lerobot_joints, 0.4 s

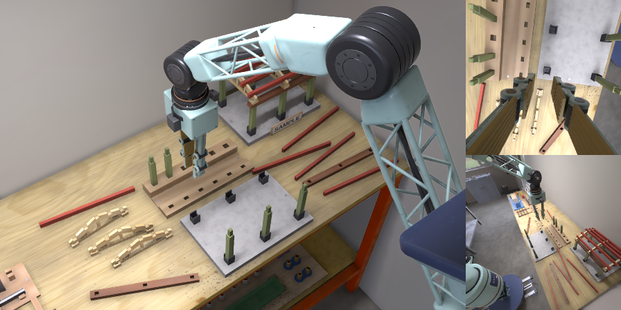R joints -15 30 96 0 55 -75, 769 205 230, -2 0 -100, -100 -1 2, 32. Torso joints 118. Base. Camera -61 730 1379, 52 -41 -75, -60 -80 3
{"j1.pos": -15.4, "j2.pos": 30.1, "j3.pos": 95.8, "j4.pos": 0.2, "j5.pos": 55.1, "j6.pos": -75.0, "grip.pos": 18, "t1.pos": 118.1, "forward.pos": 0.0, "left.pos": 0.0, "turn_left.pos": 0.0}

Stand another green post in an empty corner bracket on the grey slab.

{"j1.pos": -13.3, "j2.pos": 37.8, "j3.pos": 81.6, "j4.pos": -0.2, "j5.pos": 60.3, "j6.pos": -76.9, "grip.pos": 18, "t1.pos": 118.1, "forward.pos": 0.1, "left.pos": 0.0, "turn_left.pos": 0.0}
